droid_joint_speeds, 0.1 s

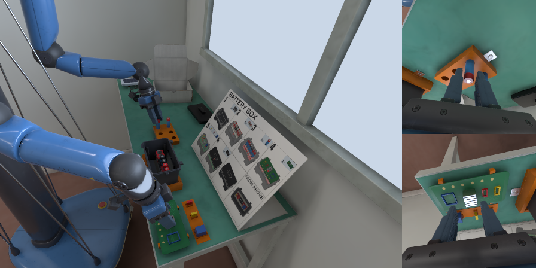R joints 14 -3 88 12 -67 -35, 480 -273 69, 35 11 -93, -31 95 0, 44. L joints 10 -14 99 16 -70 -48, 405 216 68, 30 -21 -93, 56 83 0, 26. Torso joints 789. Base. Camera 505 -624 621, 10 80 -60, 99 -6 8

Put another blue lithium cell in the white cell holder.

[0.00, 0.00, 0.00, 0.00, 0.00, 0.00, 0.54, 0.00, 0.00, 0.00, 0.00, 0.00, 0.00, 0.93, 0.000, 0.000, 0.000, 0.00]
